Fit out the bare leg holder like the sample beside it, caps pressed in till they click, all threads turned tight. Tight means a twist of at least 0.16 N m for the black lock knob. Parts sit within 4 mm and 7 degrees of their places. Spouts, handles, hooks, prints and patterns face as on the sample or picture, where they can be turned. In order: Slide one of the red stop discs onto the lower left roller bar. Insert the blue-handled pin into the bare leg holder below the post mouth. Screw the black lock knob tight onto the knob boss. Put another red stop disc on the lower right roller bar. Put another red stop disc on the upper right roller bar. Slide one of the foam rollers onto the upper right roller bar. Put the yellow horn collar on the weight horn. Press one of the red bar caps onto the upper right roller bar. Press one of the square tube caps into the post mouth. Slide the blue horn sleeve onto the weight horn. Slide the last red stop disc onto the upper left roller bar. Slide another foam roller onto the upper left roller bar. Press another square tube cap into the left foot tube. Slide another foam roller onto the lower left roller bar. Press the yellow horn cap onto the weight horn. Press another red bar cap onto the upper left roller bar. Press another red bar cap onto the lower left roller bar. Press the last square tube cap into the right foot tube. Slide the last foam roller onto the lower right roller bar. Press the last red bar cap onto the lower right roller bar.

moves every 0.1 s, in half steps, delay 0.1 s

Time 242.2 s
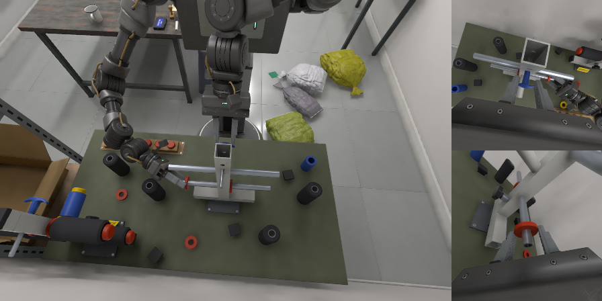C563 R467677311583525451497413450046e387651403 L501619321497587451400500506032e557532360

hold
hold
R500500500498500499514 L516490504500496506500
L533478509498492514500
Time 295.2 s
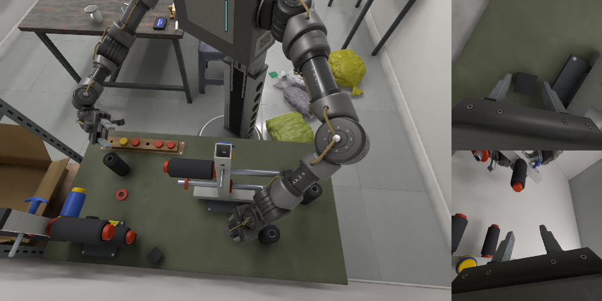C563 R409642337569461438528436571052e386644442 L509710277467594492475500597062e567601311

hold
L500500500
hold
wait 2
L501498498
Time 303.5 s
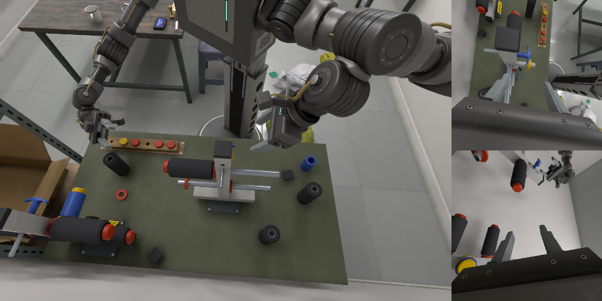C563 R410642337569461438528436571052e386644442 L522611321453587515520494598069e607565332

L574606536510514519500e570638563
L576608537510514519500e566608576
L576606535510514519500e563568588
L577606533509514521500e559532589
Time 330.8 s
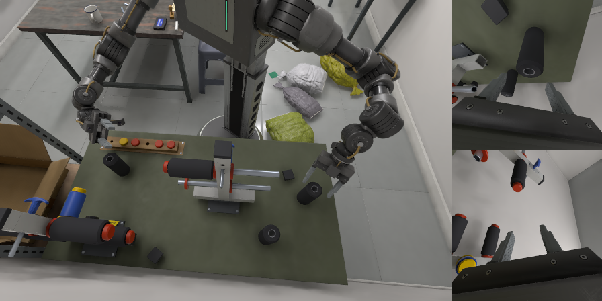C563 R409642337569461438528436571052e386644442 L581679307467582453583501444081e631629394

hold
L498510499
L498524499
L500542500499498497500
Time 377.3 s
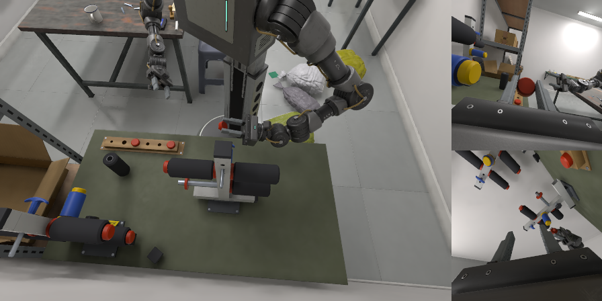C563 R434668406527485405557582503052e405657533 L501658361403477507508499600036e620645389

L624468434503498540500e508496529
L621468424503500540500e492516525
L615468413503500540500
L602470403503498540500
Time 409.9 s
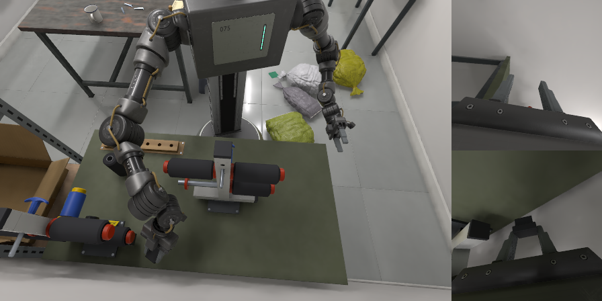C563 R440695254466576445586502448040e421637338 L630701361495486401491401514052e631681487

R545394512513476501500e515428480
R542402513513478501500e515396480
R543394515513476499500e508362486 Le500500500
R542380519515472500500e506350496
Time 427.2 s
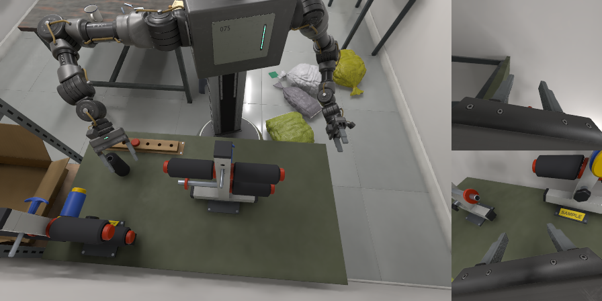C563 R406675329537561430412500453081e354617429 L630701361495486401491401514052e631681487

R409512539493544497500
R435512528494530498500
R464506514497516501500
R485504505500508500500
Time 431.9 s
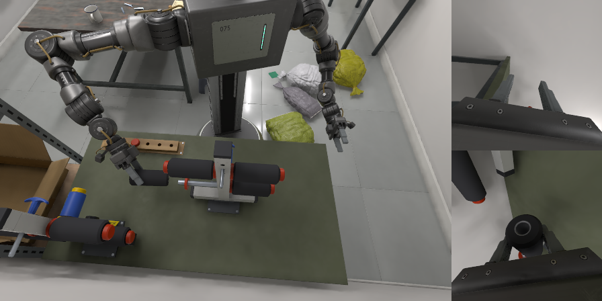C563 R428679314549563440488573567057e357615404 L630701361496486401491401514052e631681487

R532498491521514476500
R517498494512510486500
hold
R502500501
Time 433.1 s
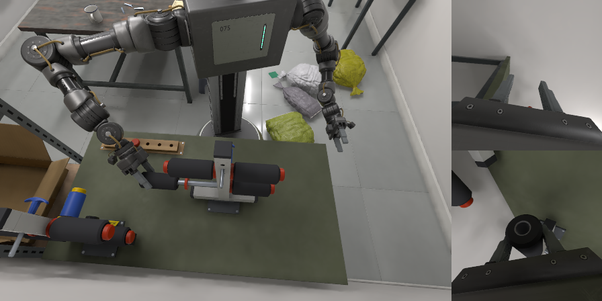C563 R438678312553563443506564576057e359613395 L630701361496486401491401514052e631681487

R567498495
R585498493
R595500493
R596500492
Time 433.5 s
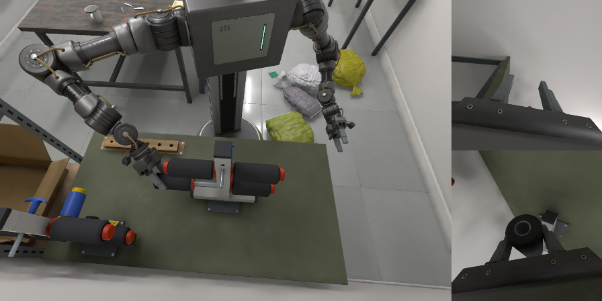C563 R452678311553563443505564577057e364612384 L630701361496486401491401514052e631681487

R589500493
R576498494
R553498498
R530498499e520496471
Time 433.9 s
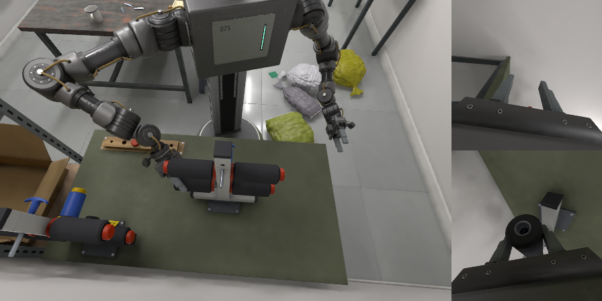C563 R469678310553563443505564577057e373611368 L630701361496486401491401514052e631681487

Re507494488
hold
hold
hold
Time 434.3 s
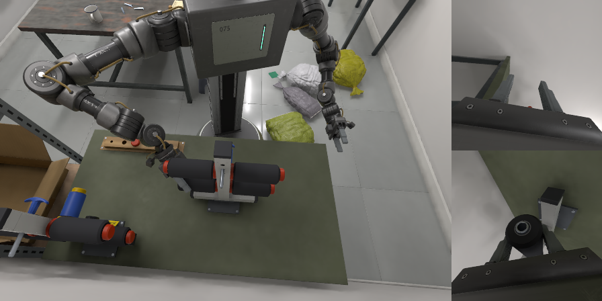C563 R470678310553563443506564576057e376610364 L630701361495486401491401514052e631681487

R506498500
hold
R504498500
R504500500500498500514
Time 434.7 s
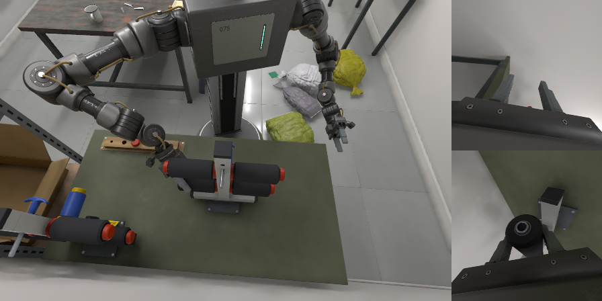C563 R470678310553563443506564576057e376610364 L629701361495486401491401514052e631681487

hold
hold
hold
R494496504
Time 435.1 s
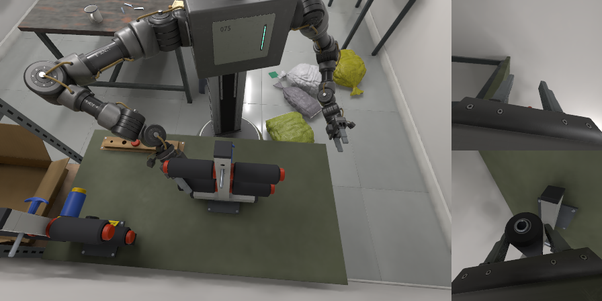C563 R472678310553563444505564577071e376610364 L630702361496486401491401514052e631681487

R489488511
R480476522
R471464534
R459460544496496505487
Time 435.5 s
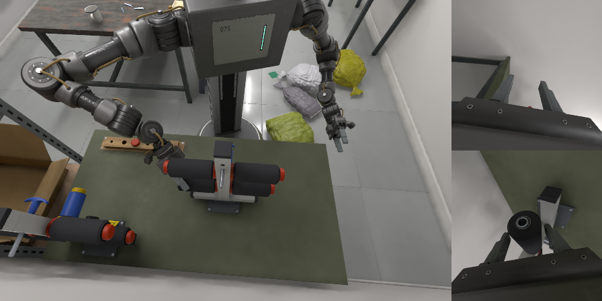C563 R468675312553563444505564577071e374610367 L630702361496486401491401514052e631681487

R449464551491488511500
R441476554485478522500
R436490556479470530500
R435500558475464535500
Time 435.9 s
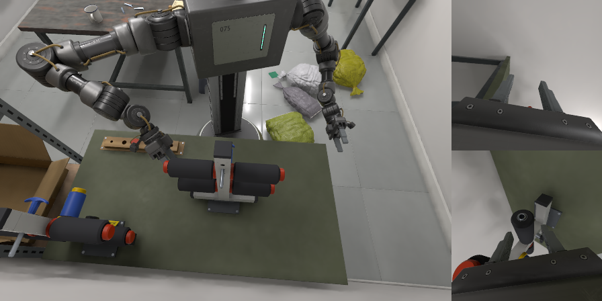C563 R458669323553564444490570571058e365609382 L630701361495486401491401514052e631681487

R434506557472460538500
R432510556472460538500
R432514556473458539500
R433518555473458539500e484536610
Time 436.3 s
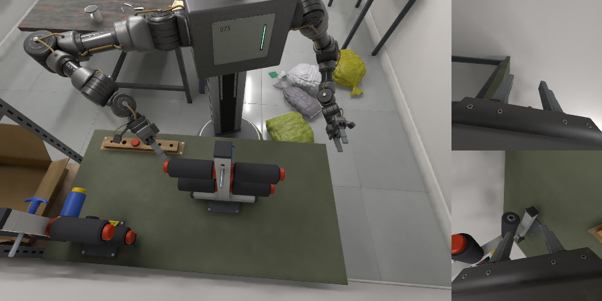C563 R444670334551567445455575549058e357614402 L630701361495486401491401514052e631681487

R433522555473458539500
R433524553474458537500
R433528553474458537500
R434530551474456537500
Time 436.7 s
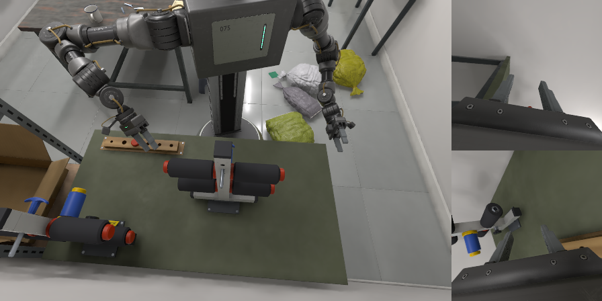C563 R430675345549570447426565517058e355621425 L630701361495486401491401514052e631681487

R434534551476456538500e514526594
R435538549476456538500
R437540550474456537500
R437544548476454538500
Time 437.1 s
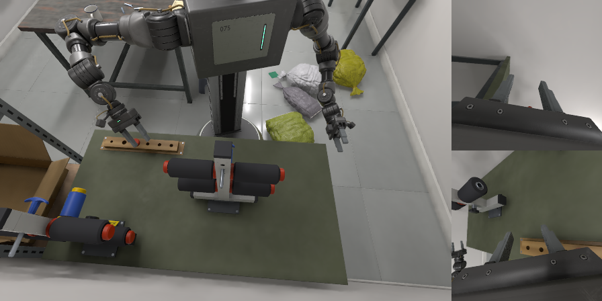C563 R417682355546573449412544482058e357626444 L630701361495486401491401514052e631681487

R437548548476454538500
R443548546477454536500e521510556
R446548543478456534500e520510547
R453542537482462529500e516508535
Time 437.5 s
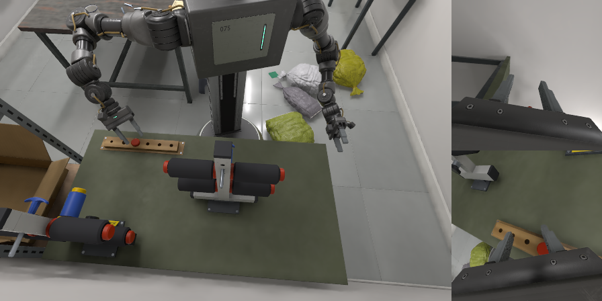C563 R405691365544575451415516449058e361628457 L630701361495486401491401514052e631681487

R466532525487472523500
R481518514492484514500
R493508506
hold
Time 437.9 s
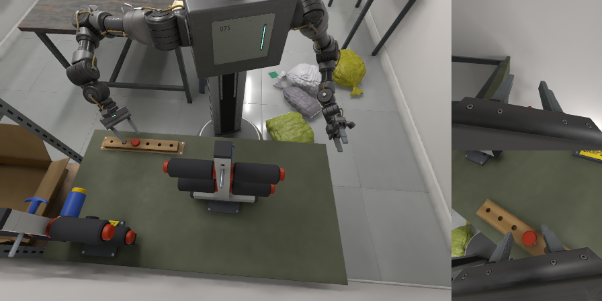C563 R398697369542577452424500435058e364629463 L630701361495486401491401514052e631681487

R500500500
hold
R500502500
R501512498
R501526498500498500500
R503540499
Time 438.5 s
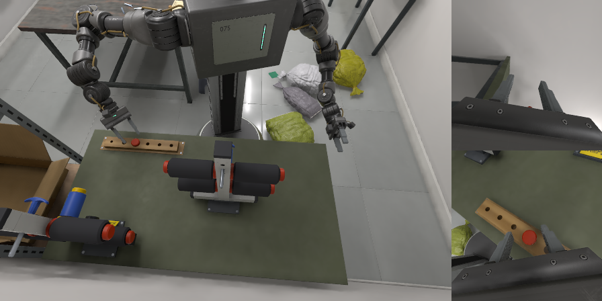C563 R398698369542577452424500435058e364629463 L630701361496486401491401514052e631681487

R502550501
R500542500498500499500
R499530502
R500514500
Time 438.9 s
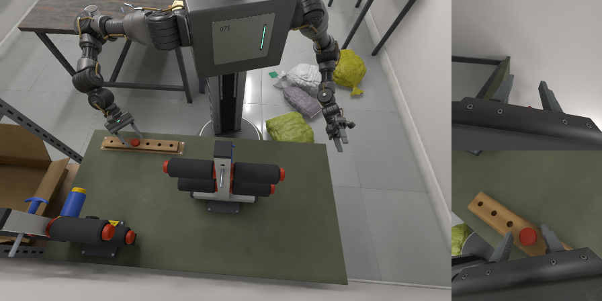C563 R399706369542577452425500434058e364633461 L630701361495486401491401514052e631681487

hold
hold
hold
R500500500500500500460
R500500500500500500460
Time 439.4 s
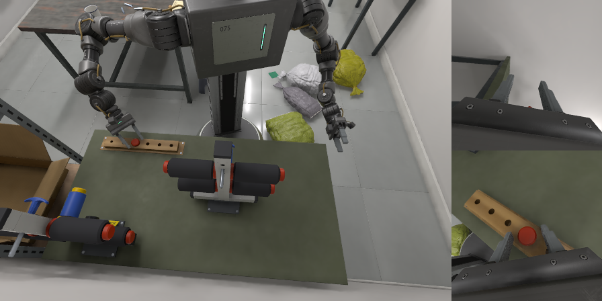C563 R399708369542576451425500434058e364634461 L630701361495486401491401514052e631681487

R500500500500500500460
hold
R500500500500500500460
R500500500500500500490
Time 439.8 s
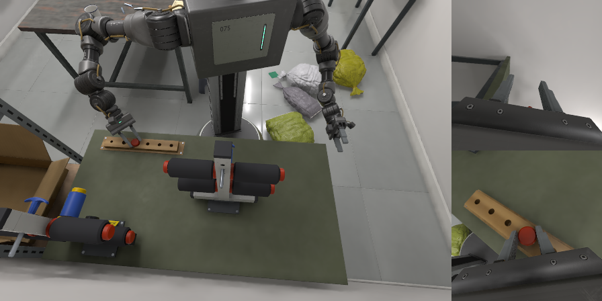C563 R399708369542576451425500434036e364635461 L630701361496486401491401514052e631681487

R500496500500500500490e502504501
R500488500500500500490e501500503
R500478500e499492502
R500470500e497482503
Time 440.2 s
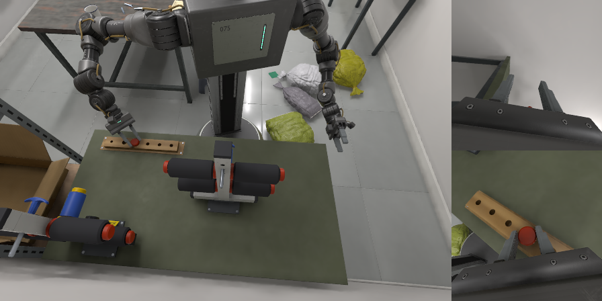C563 R399707369542576451425500434036e365635462 L630701361496486401491401514052e631681487

R503466499501502498500e497482503
R505468498504504495500e496484500
R507460492507512488500e495486496
R513444484511520479500e492482488
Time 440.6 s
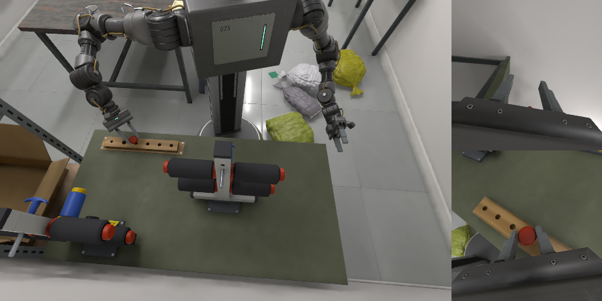C563 R399700369543576452423503436036e364631462 L630701361496486401491401514052e631681487

R521428474516528472500e488478482
R528418468521534465500e485480472
R531414461525538460500
R533416455525540459500
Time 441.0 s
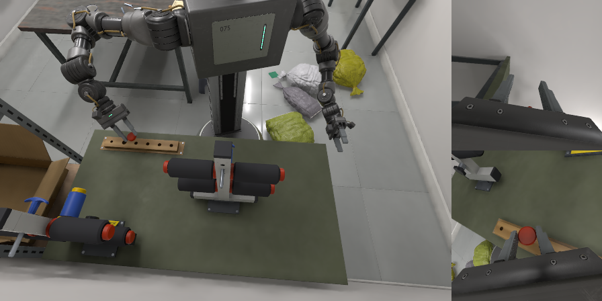C563 R404686364548573452415526455036e362627459 L630701361496486401491401514052e631681487

R537420450527538459500
R541426446527538459500
R544434438529536460500e481494430
R549444433529536460500e483500420
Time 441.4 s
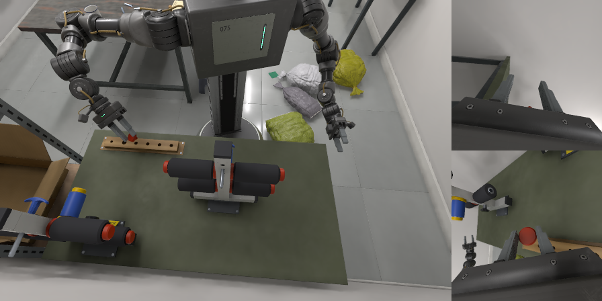C563 R411670353555568451418556486036e358623449 L630701361496486401491401514052e631681487

R553456429532536459500
R556470426532536459500
R559484425534534460500
R561498425534532460500
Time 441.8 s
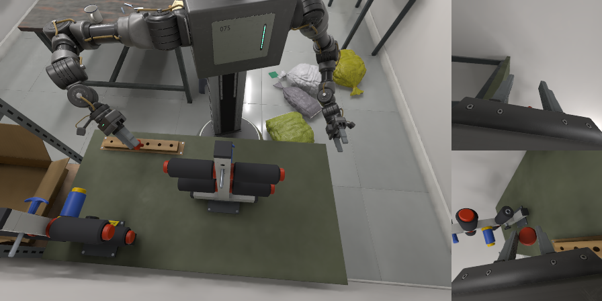C563 R422662339561563452437576518036e355622432 L630701361496486401491401514052e631681487

R562512426534532460500
R563526430535532460500
R563536435535532460500
R561544440537530461500
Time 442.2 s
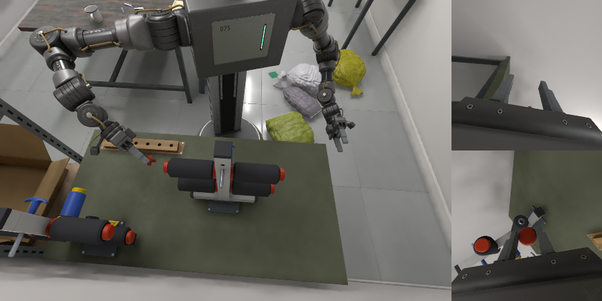C563 R435665324568557453466580549036e355617413 L630701361496486401491401514052e631681487

R559548446537528463500
R553548455533526466500
R544544466527522472500
R531532478519514480500
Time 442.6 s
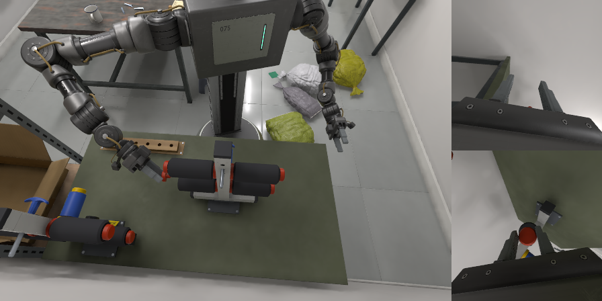C563 R447674314572551453497570571036e359613394 L630701361496486401491401514052e631681487

R517518490512508487500
R506508496
hold
hold
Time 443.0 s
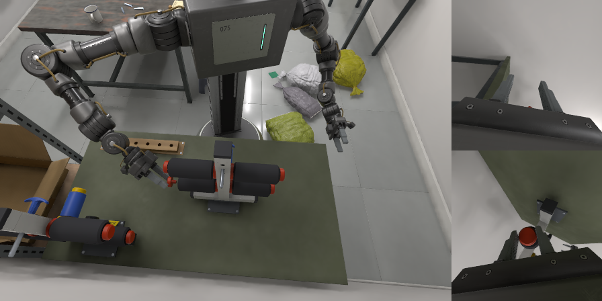C563 R451677312574549453506565576036e362614387 L630701361495486401491401514052e631681487

hold
R500502500
R502502501
R509502499501500503500
R517500500
R525500497
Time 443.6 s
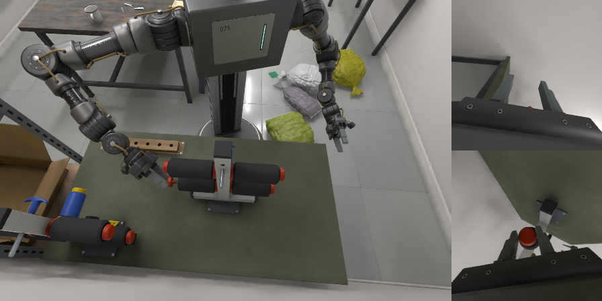C563 R451678312573549453505564576036e363614386 L630701361495486401491401514052e631681487

R529500497
R533500498e513508479
R533500498
R533500498
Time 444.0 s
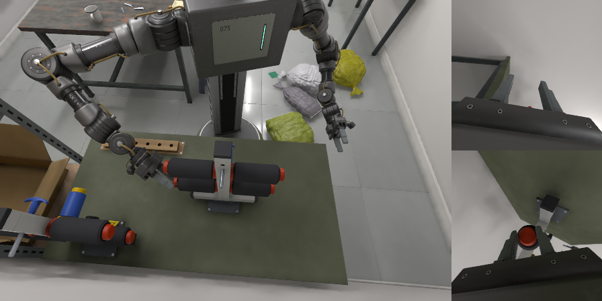C563 R456678311573550453505564576036e364614382 L630701361495486401491401514052e631681487

R539500499
R540500497 L507506499
L511506500
R538500498 L510506502
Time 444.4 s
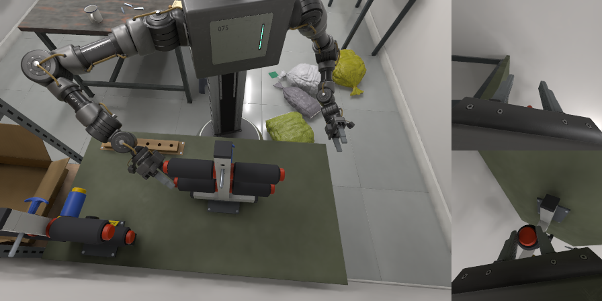C563 R457678311571550451506564576036e365614381 L628701361495486401491402515052e631681487

hold
R540500497
R529500499
R509500499
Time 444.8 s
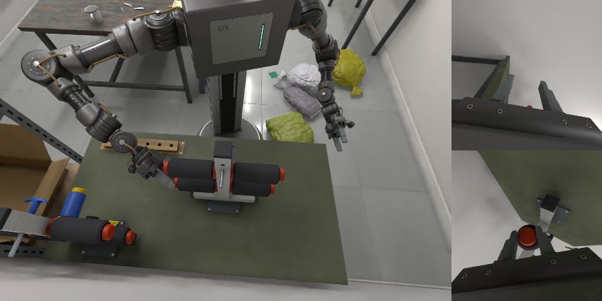C563 R457678311571550451506564576036e365614381 L629701362495486401491402515052e631681487

R498500499 L508506497
R497500501
R498500499 L499500497
R498500499 L495498496
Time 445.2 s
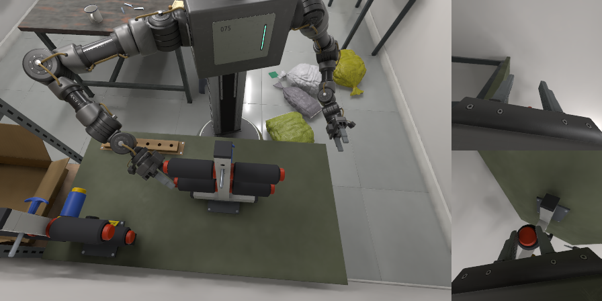C563 R457678311573550453506564576036e364615382 L631702362496486401491401514052e631681488

R496500500 L497500497
hold
R496500500499498502516
L503498508
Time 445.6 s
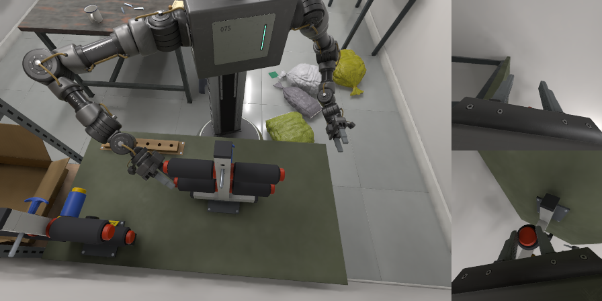C563 R457678311573550453506564576036e364615383 L630702361496486401491401514052e631682487

L510500517
L520500530
R500500500 L526502537500500500508
L525502534
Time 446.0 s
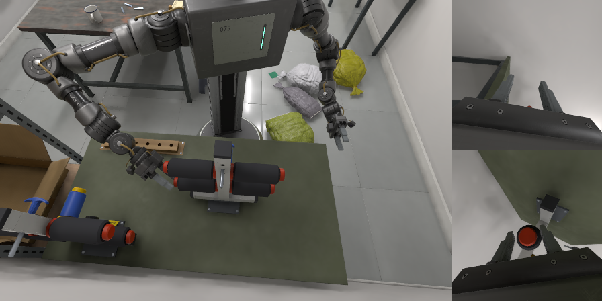C563 R456678312573550453505564576052e364615383 L632702364495486401491401514052e632680489

R502500501 L519502523
R492498503 L508500512
R480494507
R464488514
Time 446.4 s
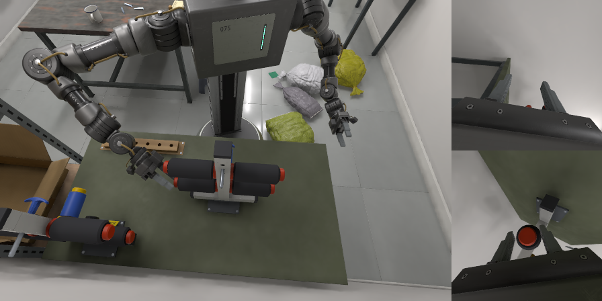C563 R456677312573550453505565576052e364614383 L635702369495486401491401514060e633677493

R453480520500500500508
R447474524
R448472526
R459478522
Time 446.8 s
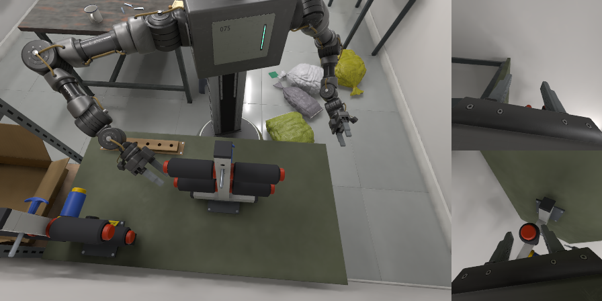C563 R447674315573550453505565576060e360614393 L635702369495486401491401514060e633677493

R472484517
R488492508
hold
hold
